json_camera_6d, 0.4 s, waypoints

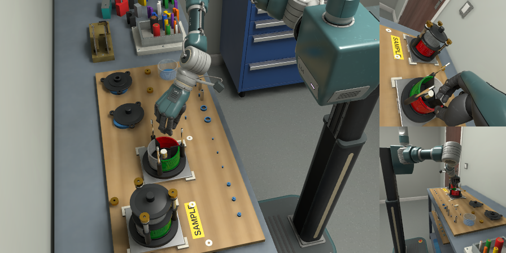R -58 5 1285, -14 68 72, -56 54 -62, 12, tips 15 33 124, 24 61 126, 7 60 125, -10 40 66, -22 39 59. Base. Camera 1088, 0 -68 -73
{"arm": {"position": [-0.058, 0.005, 1.285], "rotation": [0.817, 0.490, -0.305, -0.560, 0.544, -0.625], "gripper": 0.012, "thumb": [0.015, 0.033, 0.124], "index": [0.024, 0.061, 0.126], "middle": [0.007, 0.060, 0.125], "ring": [-0.010, 0.040, 0.066], "little": [-0.022, 0.039, 0.059]}, "base": [0.000, 0.000, 0.000]}

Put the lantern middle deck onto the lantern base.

{"arm": {"position": [-0.067, -0.037, 1.261], "rotation": [0.784, 0.517, -0.343, -0.607, 0.522, -0.599], "gripper": 0.042, "thumb": [0.015, 0.018, 0.124], "index": [0.024, 0.076, 0.126], "middle": [0.007, 0.075, 0.125], "ring": [-0.010, 0.040, 0.066], "little": [-0.021, 0.040, 0.059]}, "base": [0.000, 0.000, 0.000]}
